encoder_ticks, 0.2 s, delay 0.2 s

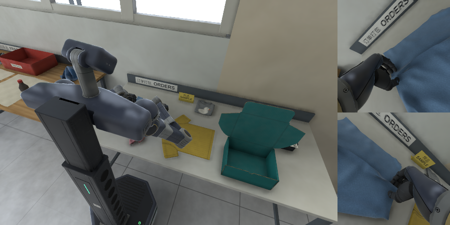R joints 39 45 -83 97 16 -77 54, 524 -110 15, 2 0 -100, 100 -3 2, 20, tips 15 28 124, 21 64 126, 4 64 126, -12 64 122, -28 67 110. L joints 43 44 -77 94 20 -72 40, 546 143 14, 1 0 -100, -100 4 -1, 19, tips 16 -31 123, 21 -64 125, 4 -66 125, -13 -62 121, -27 -64 109. Torso joints 546. Base. Camera -417 -473 923, 72 22 -66, 33 -94 4
2493,2563,1108,3154,2226,1175,2658,20,15,28,124,21,64,126,4,64,126,-12,64,122,-28,67,110,2532,2548,1168,3112,2278,1232,2505,19,16,-31,123,21,-64,125,4,-66,125,-13,-62,121,-27,-64,109,546,0,0,2048

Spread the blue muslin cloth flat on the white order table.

2496,2559,1103,3152,2219,1179,2660,8,16,36,122,21,59,125,4,60,125,-12,57,121,-28,60,110,2534,2546,1166,3112,2276,1234,2505,10,16,-37,123,20,-60,125,4,-64,124,-13,-60,121,-28,-62,109,546,0,0,2048
